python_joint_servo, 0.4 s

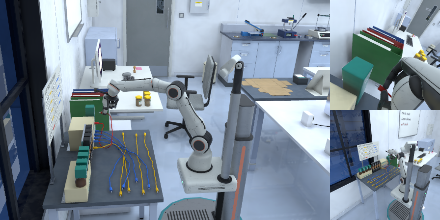R joints 27 25 76 -50 64 63, 670 -404 149, 23 1 -97, 1 -100 -1, 0, tips 24 52 155, 26 78 157, 10 64 90, -14 61 80, -31 60 73. Torso joints 347. Base. Camera 559 1735 1109, -14 -91 -40, -99 13 4
arm.servo_j([0.478, 0.434, 1.333, -0.869, 1.109, 1.100])
arm.gripper.move(0.000)
arm.move_thumb(0.024, 0.052, 0.155)
arm.move_index(0.026, 0.078, 0.157)
arm.move_middle(0.010, 0.064, 0.090)
arm.move_ring(-0.014, 0.061, 0.080)
arm.move_little(-0.031, 0.060, 0.073)
torso.move(0.347)
base.move(0.000, 0.000, 0.000)

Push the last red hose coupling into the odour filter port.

arm.servo_j([0.475, 0.428, 1.345, -0.876, 1.093, 1.120])
arm.move_thumb(0.028, 0.066, 0.148)
arm.move_index(0.029, 0.065, 0.150)
arm.move_middle(0.010, 0.065, 0.087)
arm.move_ring(-0.015, 0.062, 0.078)
arm.move_little(-0.031, 0.060, 0.071)
